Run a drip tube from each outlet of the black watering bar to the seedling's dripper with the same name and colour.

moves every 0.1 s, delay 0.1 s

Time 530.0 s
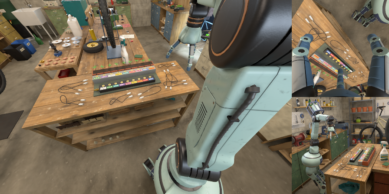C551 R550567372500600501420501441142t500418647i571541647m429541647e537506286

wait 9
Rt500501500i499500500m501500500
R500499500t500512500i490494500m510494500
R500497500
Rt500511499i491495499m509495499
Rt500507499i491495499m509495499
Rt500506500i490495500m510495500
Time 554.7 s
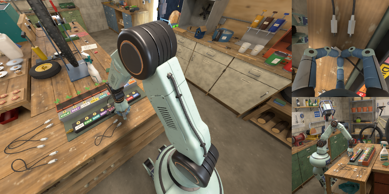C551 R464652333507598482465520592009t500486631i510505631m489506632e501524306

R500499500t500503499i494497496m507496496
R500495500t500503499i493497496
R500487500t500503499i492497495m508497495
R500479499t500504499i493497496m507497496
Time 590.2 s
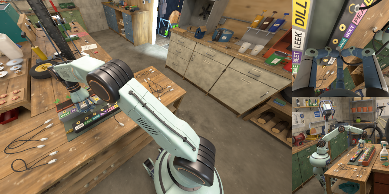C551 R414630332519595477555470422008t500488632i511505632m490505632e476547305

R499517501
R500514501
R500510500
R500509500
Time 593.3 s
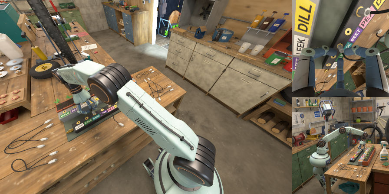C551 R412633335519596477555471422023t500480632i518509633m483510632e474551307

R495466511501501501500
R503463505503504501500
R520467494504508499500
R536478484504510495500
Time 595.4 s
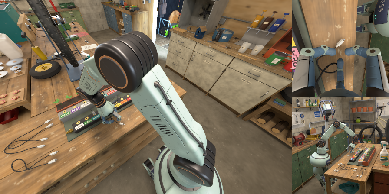C551 R454641320534593484505481402025t500479632i518510633m482510632e491527299

R506507499498496495500
R509513498497494490500
R511517497495491486500
R507521498495491487500
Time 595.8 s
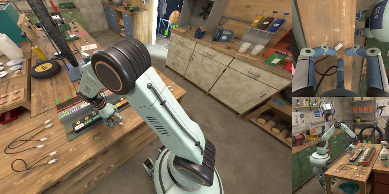C551 R457645319545588483510477403025t500479632i518510633m482510632e488530300

R502522499496493489500
R499518500498496493500
R499512500t500505500i496498500m504498500
R499506500
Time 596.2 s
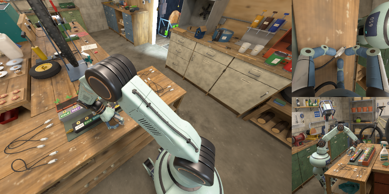C551 R459653319558580484515470406025t500480632i518510633m482510632e479541302

R500503500t500505500i496498500
R500504500t500504501i496497500m504497501
Ri496497500
R501504499t500503501i496497500m503497501
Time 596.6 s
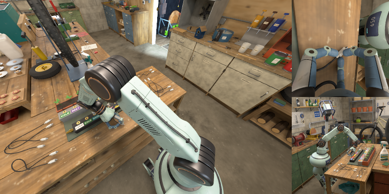C551 R458654320558580484515471406012t500486632i512507633m488508633e478542303

R501504499t500504500i495498500m504496500
R501502499t500502499i497499498m502497498
R501498499t500504497i494497496m505496496
R501490499i493497496m506495496
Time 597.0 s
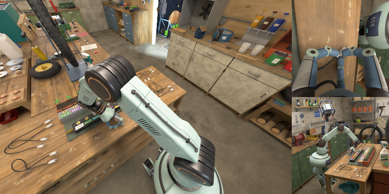C551 R458654319558580484515470406010t500487633i511506633m489508633e478542303

R501480500t500505497m506496496
R501472500t500505497i495497498m506496496
R500469500i495497497m507495495
R500474500t500506496i494496496m508495494
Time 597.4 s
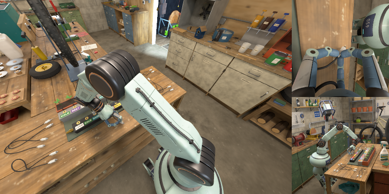C551 R459643319558580484515470406007t500488633i509505631m489507633e482536301

R500482500t500507495i493496495m509494493
R500492500
Rt500508494i492495494m510494492
R500500500t500509494i491495494m511493491
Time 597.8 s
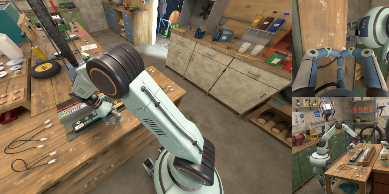C551 R459638319558580484515470406007t500488633i509505631m489507633e484534300

hold
R500498500
R500492500500500501500
R500484500502499503500
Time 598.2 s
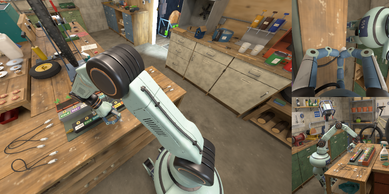C551 R459637319558580484515470406001t500490632i505503629m491505632e484534300

R499474500509495507500t500506496i495497497m509495494
R499467501516491512500t500507495i494496496m510494492
R499467501520488516500
R499472503520487518500i493496496
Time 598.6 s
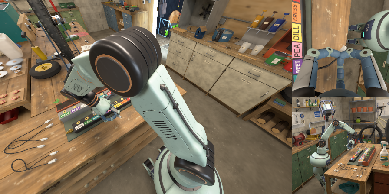C551 R458624320544590507529494405001t500490632i505503629m491505632e498519290

R497476505519487519500
R496478506517487519500
R495479508516487521500
R494479511515487523500
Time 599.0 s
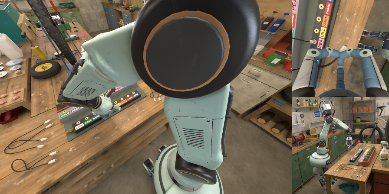C551 R455614324512592537544529415001t500490632i505503629m491505632e517508280

R492480514514487524500t500508495i493496495m511493492
R489481518512488525500t500509494i491495494m513493490
R484482524509487526500t500508495i493496495m511493492
R479483530506486526500t500510494i491495494m513492490
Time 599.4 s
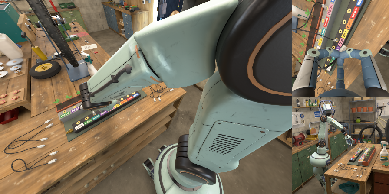C551 R449605332470581551542559431001t500490632i505503629m491505632e534504275

R475487535501485523500t500511492i490494492m514491488
R472491540498485519500t500512492i489493491m515491487
R475493537497487514500
R481497529496489508500
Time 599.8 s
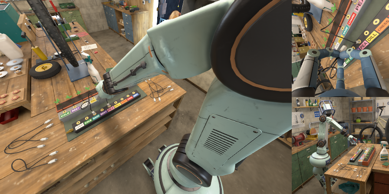C551 R438601344441569542537569438001t500491633i505503630m491506633e532505277

R486498523495491504500
R486499522495491504500t500511492i490494492m514491488
R479500528494487504500t500508494i492495495m512492491
R472504538491480503500
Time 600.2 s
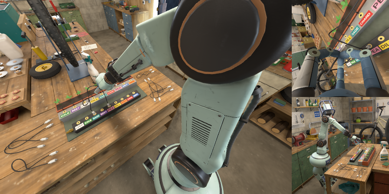C551 R431601354431567526542567439001t500491633i505503630m491506633e525507285

R471510540489476499500t500510493i491494493m513492489
R475516535489474494500t500511492i489493492m515491488
R480522526490475489500t500512491i488493490m516490486
R484528520492477485500t500511492i490494492m514491488
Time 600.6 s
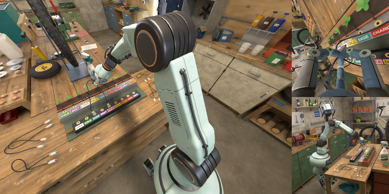C551 R419608369435574485570551450000t500491633i505503630m492505633e507526313

R487531514494482485500t500509493i492495494m512492490
R492532508496489489500
R496526504498494493500
R498516502
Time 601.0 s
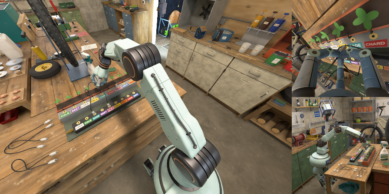C551 R417620373453583469586534462001t500491633i505503630m492505633e497543324

R499508500
hold
hold
hold
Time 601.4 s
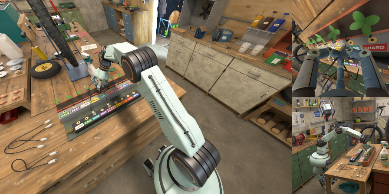C551 R416623373454583468587533463001t500491633i505503630m492505633e495546326

R500500500
R502505499498500500500
R503510498496500500500
R504514497495500499500
R503516497494500499500
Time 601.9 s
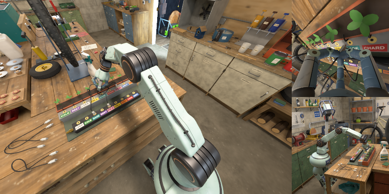C551 R417626372454582465587532461001t500491633i505503630m492505633e495549328

R502513499
R501510500
R500509500
R500511500
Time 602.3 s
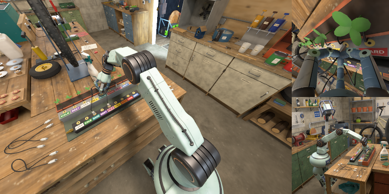C551 R418631372455581462587530460001t500491633i505503630m491505633e494551329

R500514500t500511493i491494493m514492489
R499517500t500512492i489494492m515491488
R499520500t500513491i488493490m517491486
R498522499
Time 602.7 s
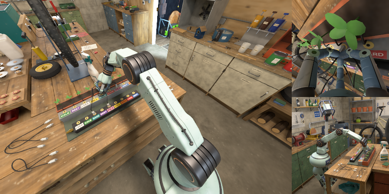C551 R417633372454580462586531460001t500490633i504503630m491505633e493552331

Rm517490486
R497518499
R497511499
R497504499
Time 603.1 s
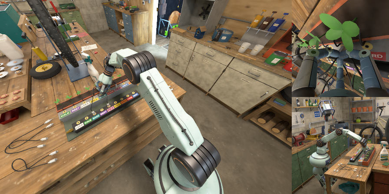C551 R417634372453580463586532460001t500489633i504502630m491505633e494552331

R497500499
R497497499
hold
hold
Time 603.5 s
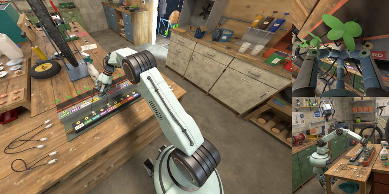C551 R418633372454580462586531459000t500491634i504503631m491506634e494551329

hold
R498500499
R498502499
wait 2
R498504499
R498506499
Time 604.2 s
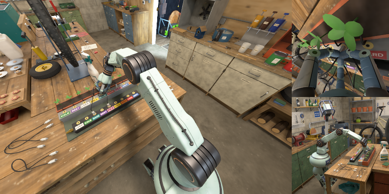C551 R418633372454580462586531459000t500491634i504503631m491506634e494551330

R498510499
R498514499
R498517499
R498521499
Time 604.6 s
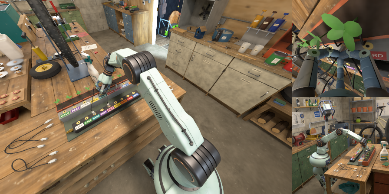C551 R417633372453580463586532460001t500490633i504502630m491505634e494552330

R497523499
R497525499
R497525499
R497523499
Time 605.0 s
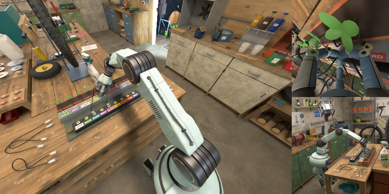C551 R417634373451580464585534460001t500488632i504501629m490504632e493552331

R496514499
R496505499
R497501499
R497499499
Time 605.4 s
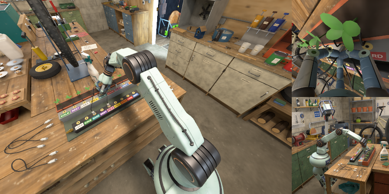C551 R418633372453580463586532460000t500490633i504502630m491505634e494551330

hold
R498500499
R498500499
hold
Rt500513490
R498499499t500504495i497497496m509495492
Rt500487501i514507504m492504500
R498498499t500478503i526514506m479512503
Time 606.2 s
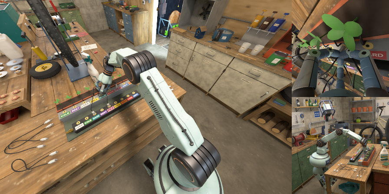C551 R418633372454580462586531459000t500491634i504503631m491506634e494551329

Rt500475504i526515507m476513505
R496499501t500472504m481511504
R496499503t500475502i508505501m492505501
R497500503t500480501m498501500
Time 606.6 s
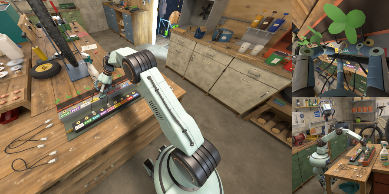C551 R418632371454580463586531460047t500471636i528516637m471517638e494550330

R499498502t500488500
hold
R499500501t500499499
R502492502t500502499
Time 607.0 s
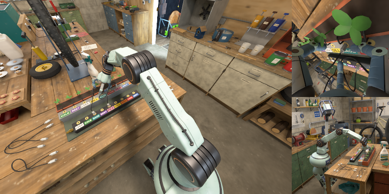C551 R417631371455581462587530460063t500454636i531518637m468518638e494551329

R505484505t500505499
R513478511t500508501
R521477517t500507502
R527476522t500505502
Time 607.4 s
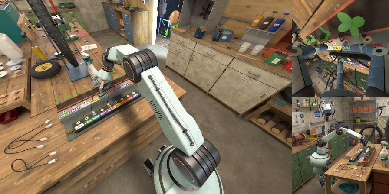C551 R421624375455581462587530460059t500460636i531518637m468518638e498549330

R528475523
R525474521
R521474517
R514479512
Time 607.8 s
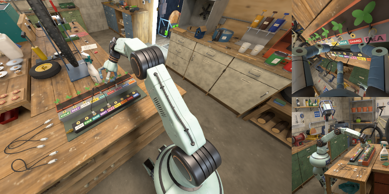C551 R431614383455581462587530460056t500464637i531518637m469518638e502548333

R508485507
R503493503
hold
hold
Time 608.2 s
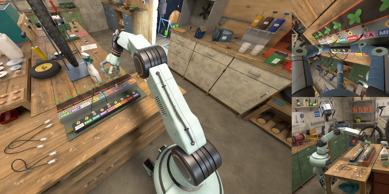C551 R436607387455581462587530460056t500464637i531518637m469518638e504549334

R502493499501500501500t500503498i495497495m505497495
R507486501502502501500t500512495i490494495m510494495
R522484508504505502500i490494496m510494496
R537488516505508504500i491495498m509495498
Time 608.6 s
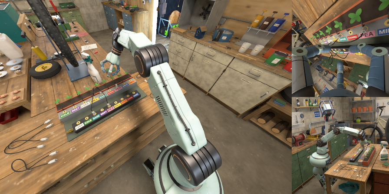C551 R437604387454581463586531459047t500468636i527516634m473515634e506546333

R547493522506511504500t500503499
R551498524507512503500t500502500i497498500
R551500524508512503500t500492502i499499499
R550500524509512502500t500502498i493496497m507496497
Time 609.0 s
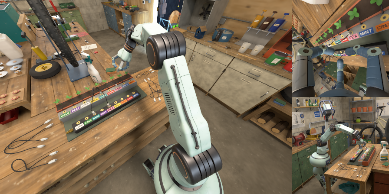C551 R455601396445580478577539450029t500476633i519511632m481511632e517534328

R551500525510512501500t500504499i498499499m502499499
R550501525511512501500t500511496i493496496m507496496
R549503524511511500500t500512495i490494493m510494493
R547506523511511498500t500501501i503502502m497502502
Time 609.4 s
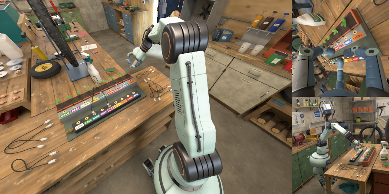C551 R477601407440580500566550444021t500479632i515508630m485508630e527527324

R546512522510511497500
R543517521510510497500
R539524519510509496500
R534530517509507494500
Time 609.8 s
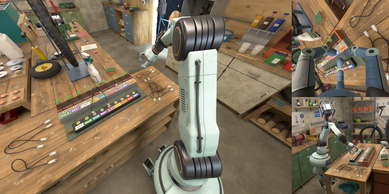C551 R497606418444580522558557442022t500480632i516509632m484509632e534525323

R528535514507506493500
R523539512506505493500
R517542509504504493500
R512543506503503494500
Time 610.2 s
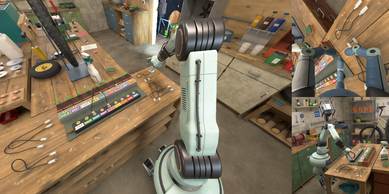C551 R510621424453581536558559444024t500480632i518510632m482510632e536527326

R507542503501502495500
R504537502499501496500
R502526502498500498500
R501516501
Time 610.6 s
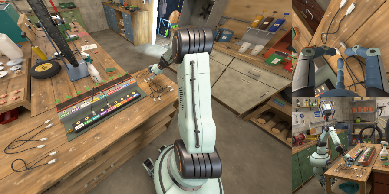C551 R514638426460583538561555443024t500480632i518510632m482510632e536534333

R501507500
R500502499
hold
hold
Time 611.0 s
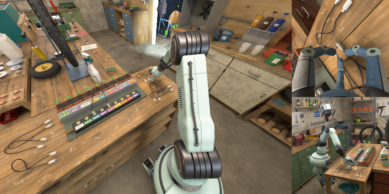C551 R514643427460584537561554442024t500480632i518510632m482510632e536536335

R496503503500499500500
R492506506501497501500
R488511509501493501500
R487515510501490502500
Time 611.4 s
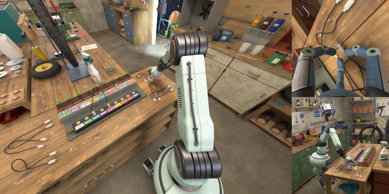C551 R512644428459584537562555444024t500480632i518510632m482510632e535538336

R491519506501491502500
R497519502501494501500
R500515499
R501509499t500505500i496498500m504498500
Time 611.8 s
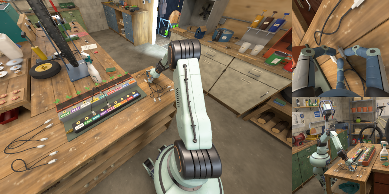C551 R509651430453582532567557452024t500480632i518510632m482510632e536546342

R500505499
R500504500t500505500i496498500
R500504501t500504500i496498500m504499500
R500504501t500504500i496498500m504499500
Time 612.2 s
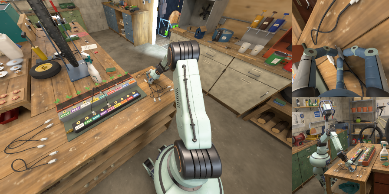C551 R509654430453582532567557453016t500485632i514508632m485507632e536547343

R500505501t500499500i496498500m502501500
Ri496498500m500502500
R500503501i496498500
R499498501t500502499i498499498m504500498
